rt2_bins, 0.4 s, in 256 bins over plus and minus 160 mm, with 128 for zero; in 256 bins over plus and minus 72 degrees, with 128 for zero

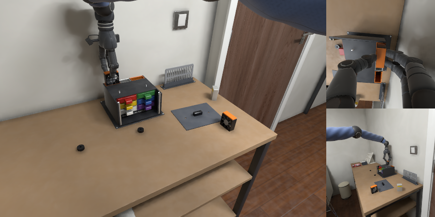R 1051 8 977, -1 -1 -100, 100 0 -1, 18, tips 0 -20 176, 15 21 177, -15 20 178. Base. Camera 187 274 1388, 70 -44 -56, -51 -86 4

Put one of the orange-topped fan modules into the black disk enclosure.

0 126 128 104 128 128 128 250 128 127 129 128 128 128 128 128 128 128 128 128
